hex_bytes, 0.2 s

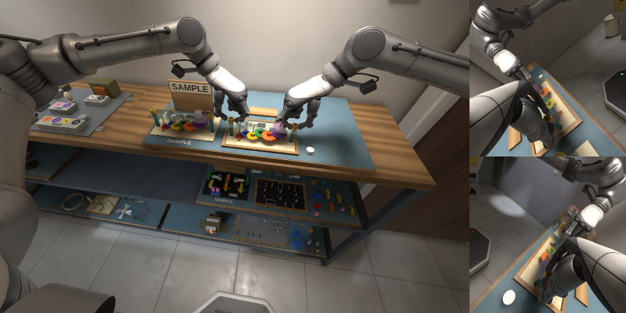R 174 354 440, 2 100 -1, -100 2 7, 4, tips 17 36 122, 19 65 123, 7 47 74, -11 44 66. L -13 351 472, -2 100 0, -96 -2 26, 9, tips 17 -34 122, 18 -70 123, 7 -47 72, -11 -43 64. Base. Camera 1297, 0 74 68, 100 0 0

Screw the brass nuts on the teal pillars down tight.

7FE7FB8008027FDCDDFFF80180E8068077E77F68008017DC8008077DC7FB8098047F580A30CE4F7FE81A80080080080080080084580080083A800800800
